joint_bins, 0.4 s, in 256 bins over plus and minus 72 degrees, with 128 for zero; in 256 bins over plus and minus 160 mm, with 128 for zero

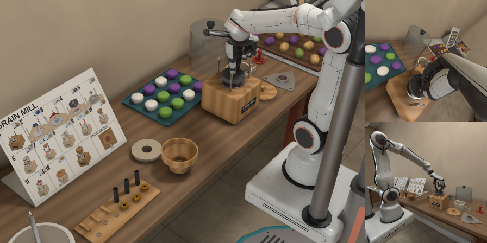R joints 11 -9 125 -54 54 60, 504 -174 196, -1 0 -100, 49 -87 0, 20, tips 21 45 177, 34 87 179, 9 87 178, -14 57 94, -30 56 84. Torso joints 456. Base. Camera -418 1211 1275, 50 -59 -63, -76 -65 1

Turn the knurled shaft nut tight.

120 153 101 112 190 170 3 129 140 124 127 120 125 128 121 125 128 128 123 128 129 123 128 128 128 128
